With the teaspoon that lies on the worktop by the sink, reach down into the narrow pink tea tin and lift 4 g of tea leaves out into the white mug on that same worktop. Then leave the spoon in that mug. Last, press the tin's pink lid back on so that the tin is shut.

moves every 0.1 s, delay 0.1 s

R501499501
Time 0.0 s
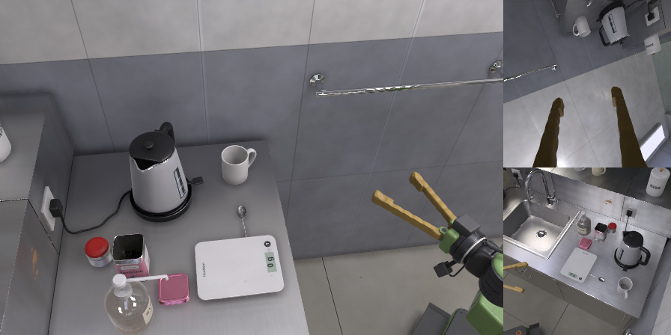C550 R577693401443507582418486444096e724608373

R500497502
R501492502e478488498
R501484502e477479498
R501478502e478474499
R500474502e482475500
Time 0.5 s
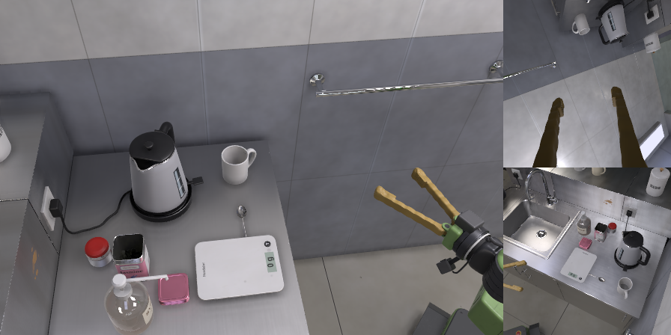C550 R577686401443507582418486444096e725602373

R501473502e484476500
R501476502e480475499
R501479502e476474498
R500479502e476474499
R500479502e476474498
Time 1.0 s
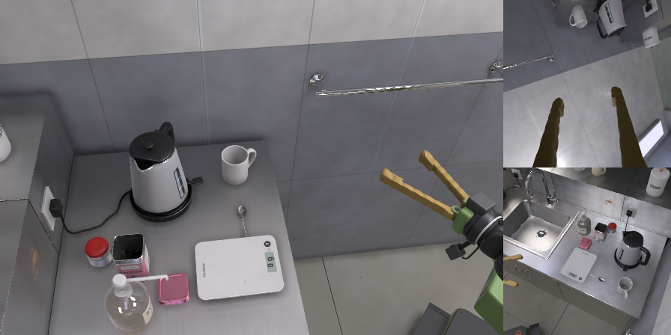C550 R577674401443507582418486444096e727591374

R501480502e476474499
R501479502e476474499
R501479502e477474499
R501481502e473473498
R500487502e469475497
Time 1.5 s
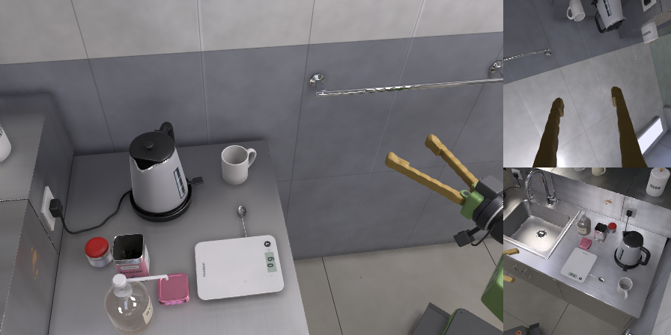C550 R577662401443507582418486444096e726579374

hold
hold
hold
hold
hold
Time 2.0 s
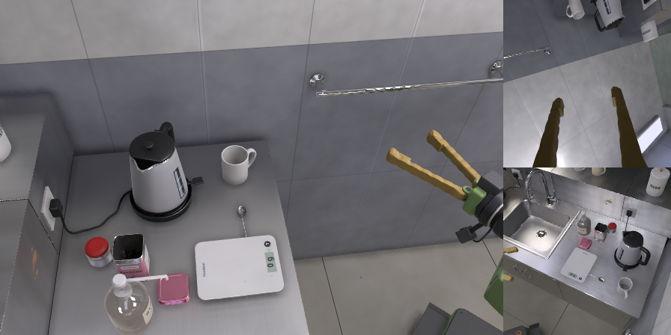C550 R577662401443507582418486444096e724577373

R502506512496503501500
R502515523492506503500
R501523533489510504500
R502529540486512504500
R502532542483513505500
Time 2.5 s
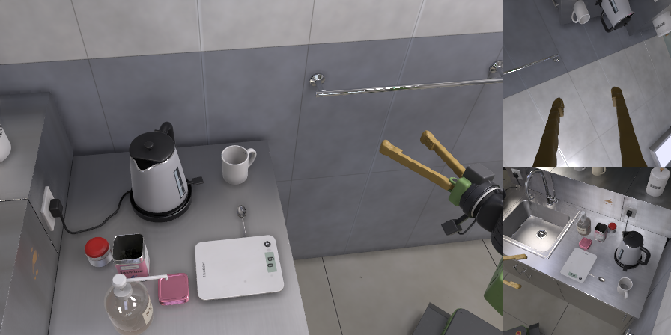C550 R577672414454517587413474459096e715575369

R501534543482514506500
R498536541482515507500
R497538540481516508500
R495539538481516509500
R492539536481516510500
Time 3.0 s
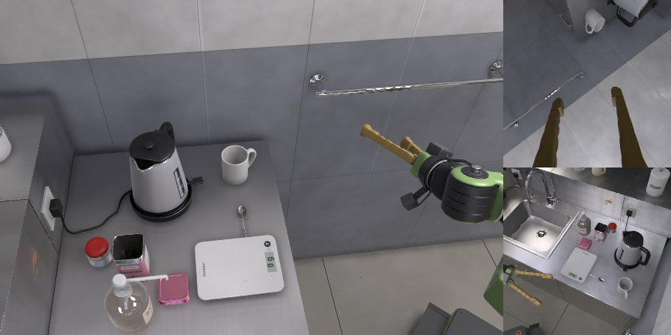C550 R576692436473541587412452496096e693574368

R487539534480516511500
R484540532480516512500
R481539531480516513500
R476538529480517513500
R473536527481516513500
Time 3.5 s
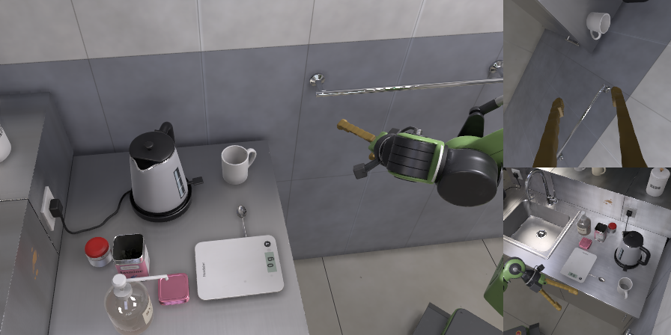C550 R566715453486567573431440541096e668577377

R470535526481516514500
R467532524481516514500
R464529522481516514500
R461528522482515514500
R459525522482515514500
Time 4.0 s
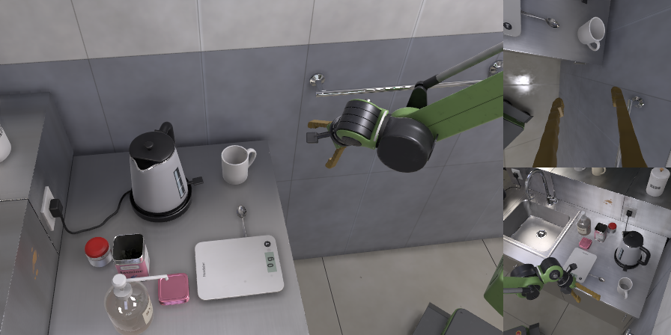C550 R546733466485585550466448578096e647586392

R458522520482515513500
R455520520482514513500
R453518520482514513500
R453514520482514513500
R453511520483514513500
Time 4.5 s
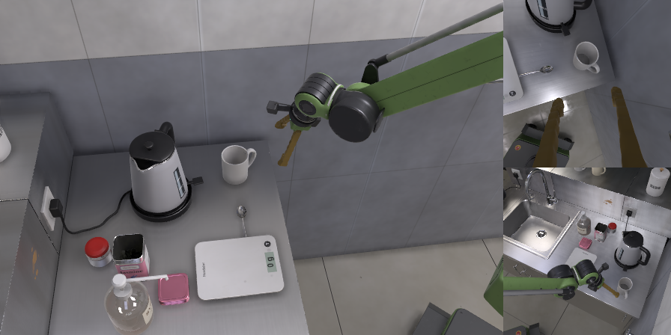C550 R521744477474593525501475597096e632599407

R453511520483513512500
R457515518485511510500
R463520515489508508500
R475522508494504505500
R487520504
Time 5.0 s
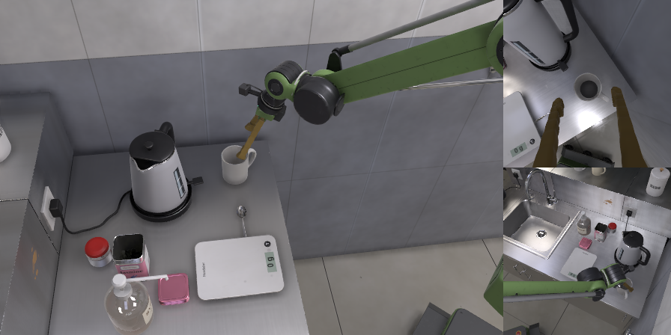C550 R499753485463593508521500598096e619615420

R496512502
R500504501
hold
hold
hold
hold
